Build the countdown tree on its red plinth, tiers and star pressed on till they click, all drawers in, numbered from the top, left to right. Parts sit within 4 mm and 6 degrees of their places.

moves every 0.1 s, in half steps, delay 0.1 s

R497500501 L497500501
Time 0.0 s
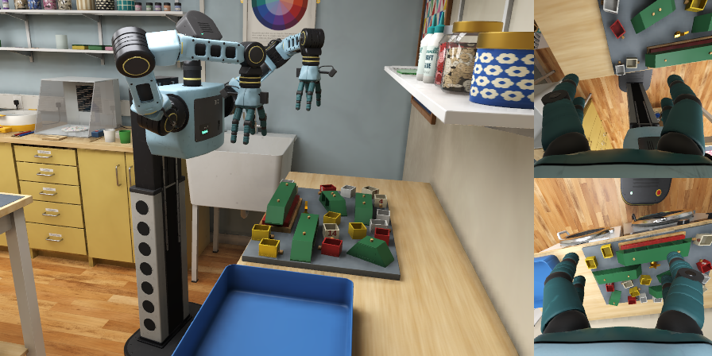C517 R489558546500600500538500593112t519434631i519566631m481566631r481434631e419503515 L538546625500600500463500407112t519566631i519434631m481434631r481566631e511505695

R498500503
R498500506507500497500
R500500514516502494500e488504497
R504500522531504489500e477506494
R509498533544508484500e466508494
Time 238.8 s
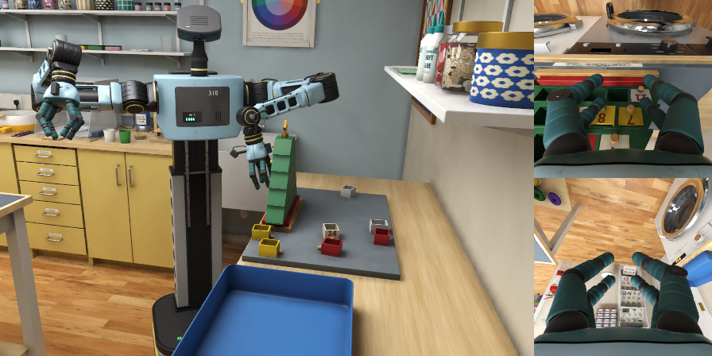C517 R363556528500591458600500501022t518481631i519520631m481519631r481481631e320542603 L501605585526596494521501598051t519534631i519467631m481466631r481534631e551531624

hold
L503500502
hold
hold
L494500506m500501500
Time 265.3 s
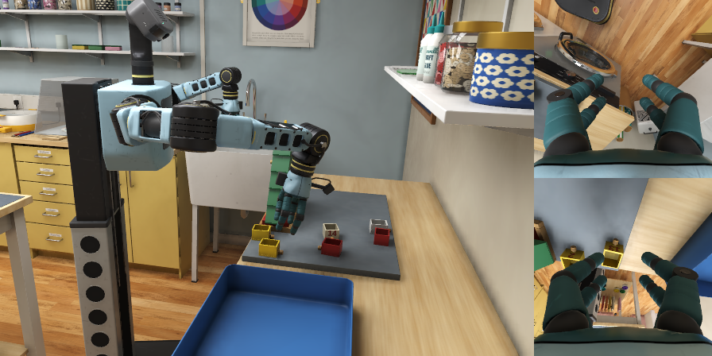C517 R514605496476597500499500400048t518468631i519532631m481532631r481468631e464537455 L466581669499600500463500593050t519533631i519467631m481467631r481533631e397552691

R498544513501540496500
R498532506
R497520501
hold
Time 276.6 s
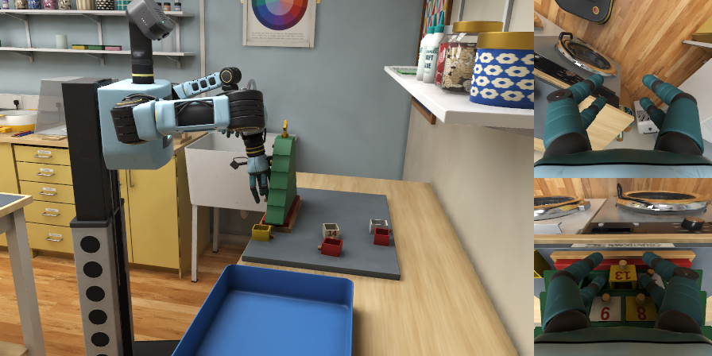C517 R501612571523597495520500598051t518466631i519533631m481533631r481466631e487535501 L466581669499600500463500593050t519533631i519467631m481467631r481533631e397551691

R452504499
R448512487499500497500
R455520470498500496500
R470526458499502494500r500501500
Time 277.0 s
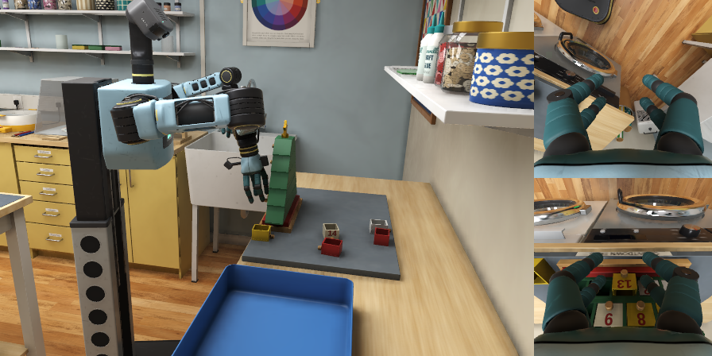C517 R495613571523597495520500598051t518466631i519533631m481533631r481466631e487534502 L466581669499600500463500593050t519533631i519467631m481467631r481533631e397551691

R487524458
R504516465499500497500
R521506476
R527500484498500499500
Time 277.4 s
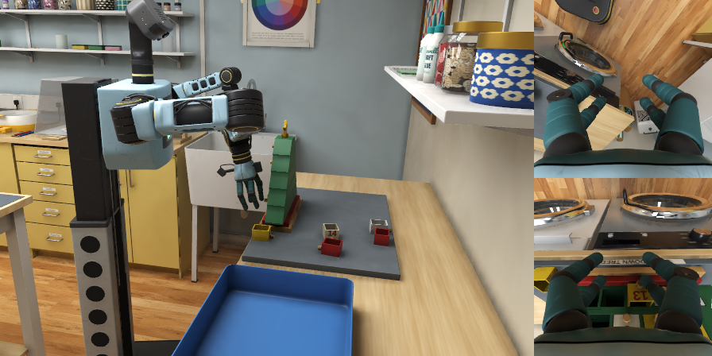C517 R492616565526597495521500598051t518466631i519533631m481533631r481467631e487535498 L466581669499600500463500593050t519533631i519467631m481467631r481533631e397551691

R528498490
R522498493
R515500496
R508500496
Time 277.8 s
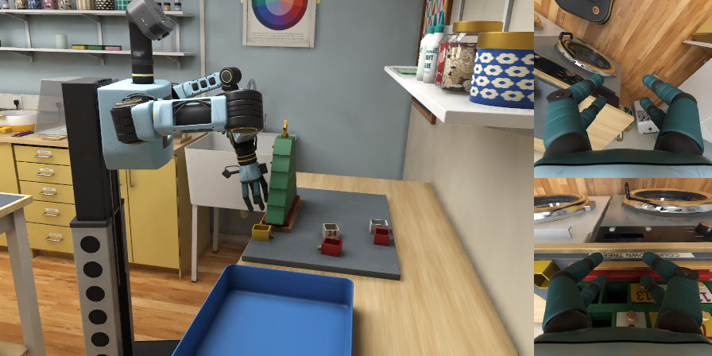C517 R497617563526596494521500598051t518466631i519533631m481533631r481467631e486535496 L466581669499600500463500593050t519533631i519467631m481467631r481533631e397551691

hold
hold
hold
R491498499t500503499i500496499m500496499r500504499
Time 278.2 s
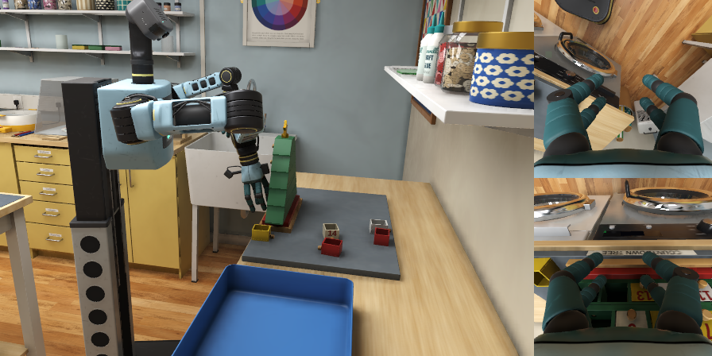C517 R498617563526596494521500598051t518466631i519533631m481534631r481467631e486535495 L466581669499600500463500593050t519533631i519467631m481467631r481533631e397551691

R481496499500498500500t500506499i500491499m500491499r500509499
R465490491500492500500t500510498i500485497m500485497r500515497
R455482474502480501500t500499500i500502500m500501500r500498500
R453466444501462503500i500506501m500505501r500494501e478466428
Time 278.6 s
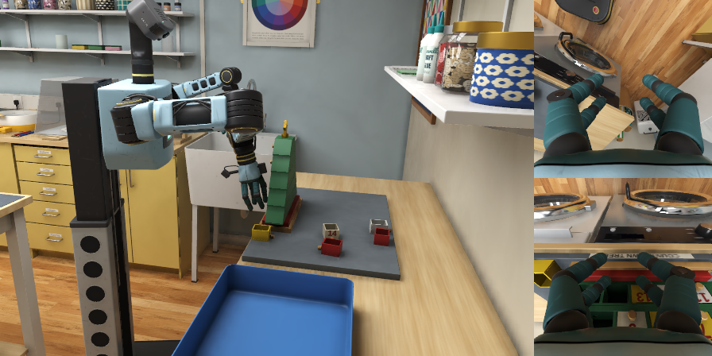C517 R495616563526596495519500598034t518473630i519524630m481524630r481476630e486535495 L466581669499600500463500593050t519533631i519467631m481467631r481533631e397551691

R461454414501444503500
R483444385499426504500
R504442368499412504500
R531446364498404503500
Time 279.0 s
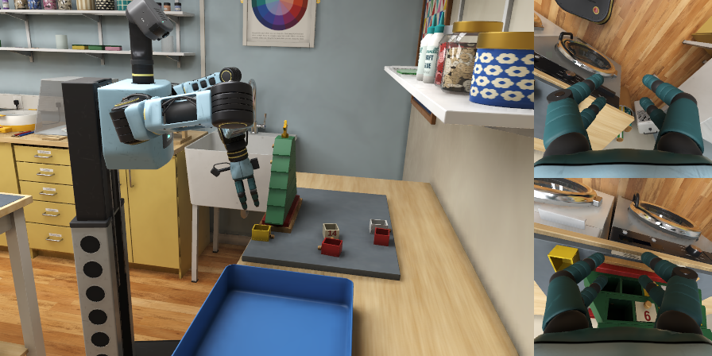C517 R490609550525597503487500599047t518468631i519532631m481531631r481469631e481529480 L466581669499600500463500593050t519533631i519467631m481467631r481533631e397551691

R554454368499400502500
R583466382498402499500
R608478399501404498500
R630492421499410497500e481510482
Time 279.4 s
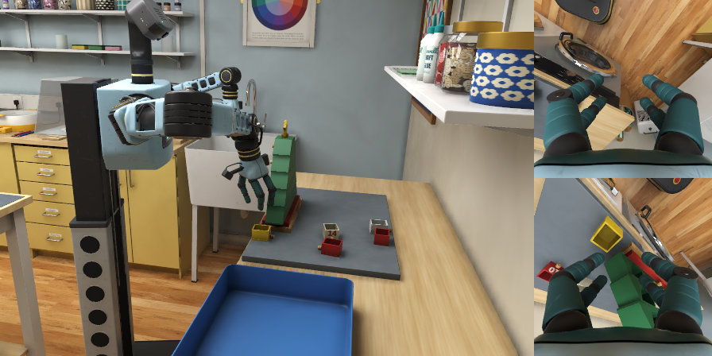C517 R499602530519597516438500578048t518468631i519532631m481532631r481468631e462531454 L466581669500600500463500593050t519533631i519467631m481467631r481533631e397551691

R644504440499414497500
R651514457498420499500
R656520472498424499500
R652528481498430499500
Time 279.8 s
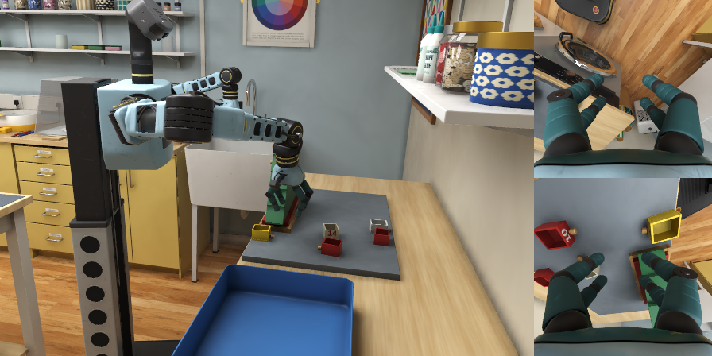C517 R521602521509597523409499541048t518468631i519532631m481532631r481468631e462533454 L466581669499600500463500593050t519533631i519467631m481467631r481533631e397551691

R643532487497438498500e588528599
R617538494498450496500
R589540497498462496500
R554538498498476496500
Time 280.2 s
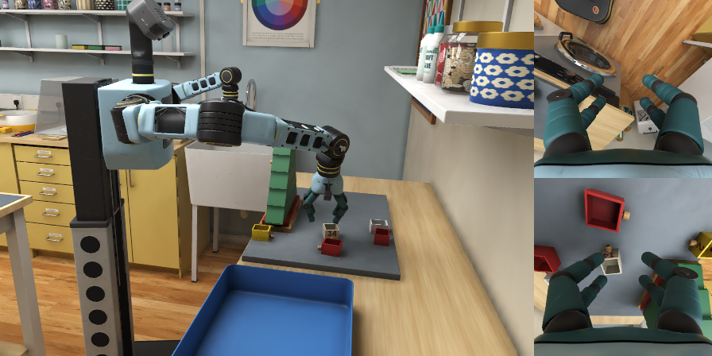C517 R543608519500597524400498508048t518468631i519532631m481532631r481468631e476537468 L466581669499600500463500593050t519533631i519467631m481467631r481533631e397551691

R527530499
R511518498
hold
R500502500499500497500
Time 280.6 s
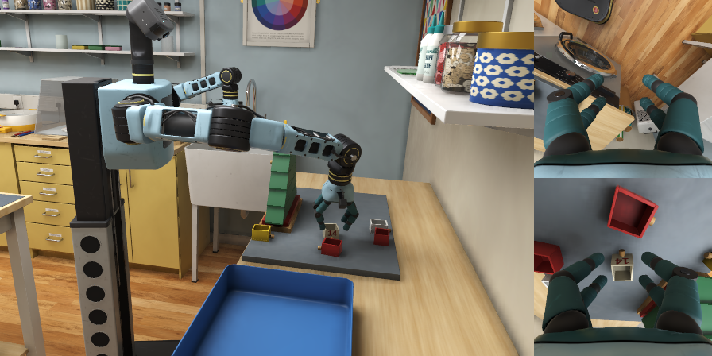C517 R549612519499597523400499500048t518468631i519532631m481532631r481468631e480541475 L466581669499600500463500593050t519533631i519467631m481467631r481533631e397551691

hold
R497500501
hold
hold
R498506499
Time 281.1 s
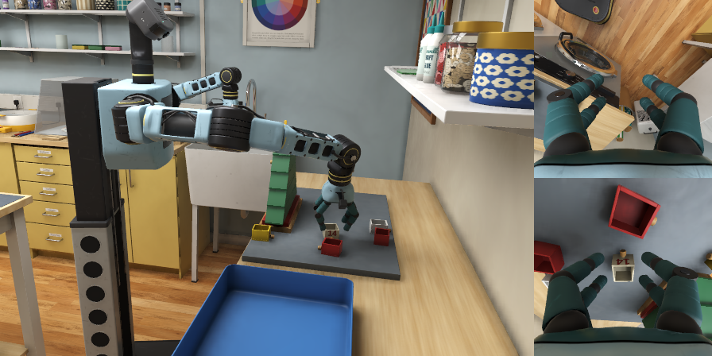C517 R549613519500597523400500500048t518468631i519532631m481532631r481468631e480541475 L466581669499600500463500593050t519533631i519467631m481467631r481533631e397551691

R499516502500498500500
R499532502
R498544503
R497544501
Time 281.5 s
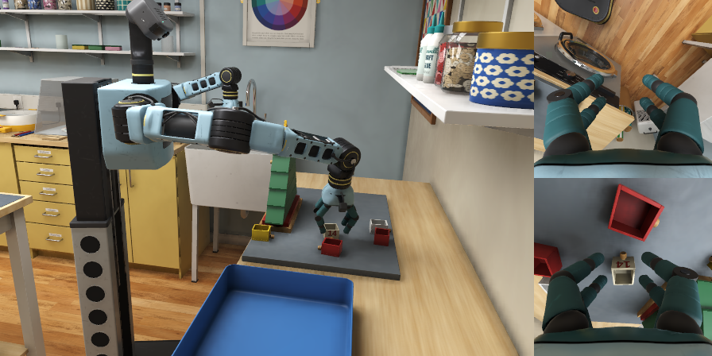C517 R549616519500597523400500499048t518468631i519532631m481532631r481468631e481543476 L466581669499600500463500593050t519533631i519467631m481467631r481533631e397551691

R498536499
R497522498
hold
hold
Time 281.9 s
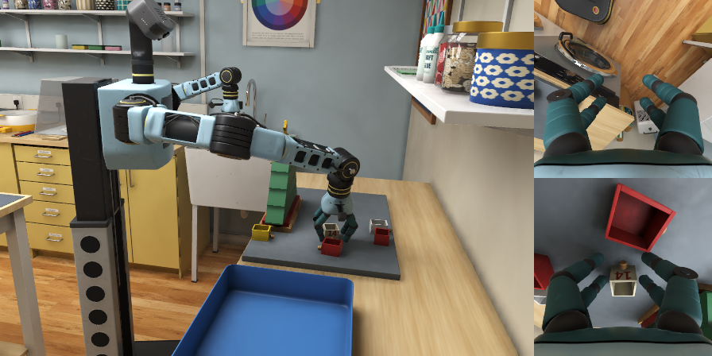C517 R549621519500597523400500499048t518468631i519532631m481532631r481468631e481546477 L466581669499600500463500593050t519533631i519467631m481467631r481533631e397551691

hold
R498500499
hold
Rm500488500r500512500
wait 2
Rm500490499r500511499
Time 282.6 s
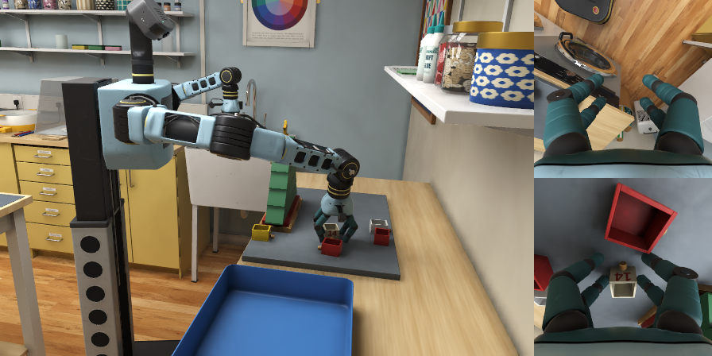C517 R549622519500597522400500499048t518468631i519532631m481526632r481474632e481546477 L466581669499600500463500593050t519533631i519467631m481467631r481533631e397551691

Rm500486498r500514498
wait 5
R498492499
R498480499
R496460499500502500500e499476494
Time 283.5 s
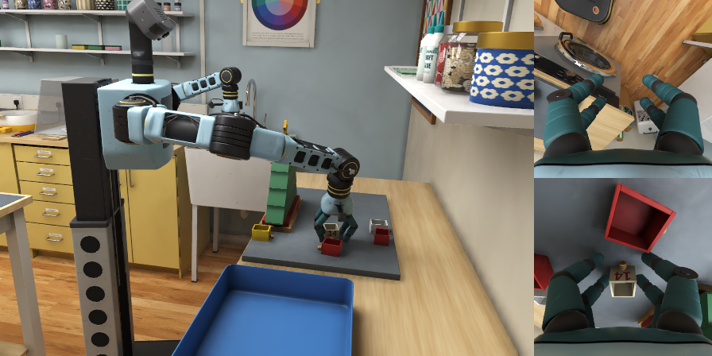C517 R549621519500597523400500499048t518468631i519532631m481525633r481474633e481546477 L466581669499600500463500593050t519533631i519467631m481467631r481533631e397551691

R488442499498506499500e491462484
R471426500497518501500
R450418500497532501500
R420416502494552501500
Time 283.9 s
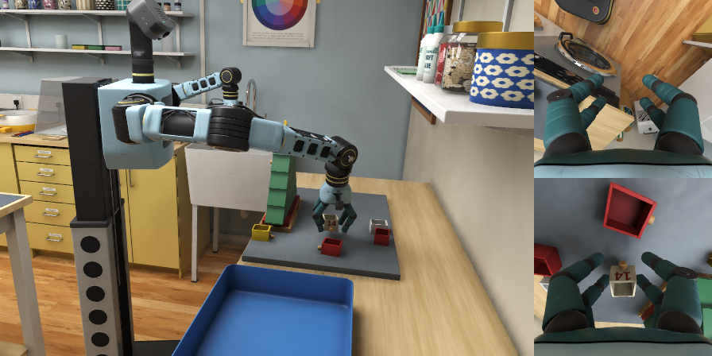C517 R547612519501598521400501504048t518468631i519532631m481525633r481474633e480541475 L466581669499600500463500593050t519533631i519467631m481467631r481533631e397551691

R394416504493568503500e437438424
R372420508492580504500e431440427
R361424510494584506500e431446437
R356428517496586507500e435454447
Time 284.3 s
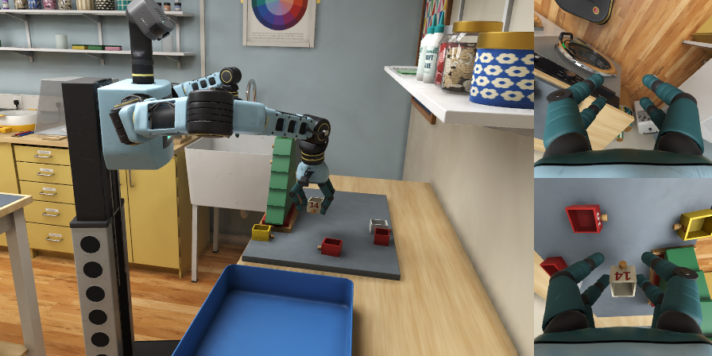C517 R531599520508598516408501540048t518468631i519532631m481525633r481474633e471531463 L466581669499600500463500593050t519533631i519467631m481467631r481533631e397551691

R356434521498584506500e443462459
R358442533499580504500e454466472
R359452543499576504500e471466490
R363468560501572503500e492462512
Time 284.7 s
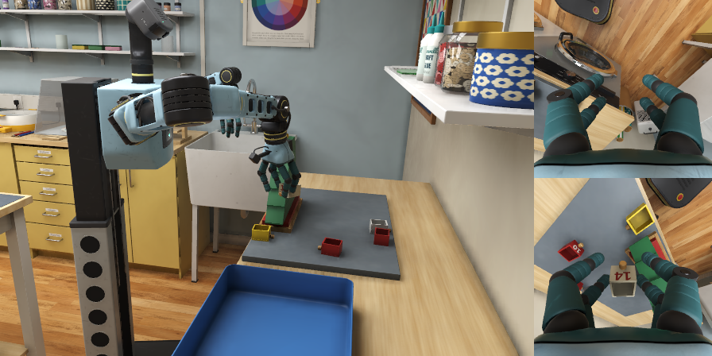C517 R509589524513599510436501577048t518468631i519532631m481525633r481474633e461524455 L466581669499600500463500593050t519533631i519467631m481467631r481533631e397551691

R372486576502568501500e515454534
R390510593505562496500e541450568
R409536603506556492500
R433564607506550484500
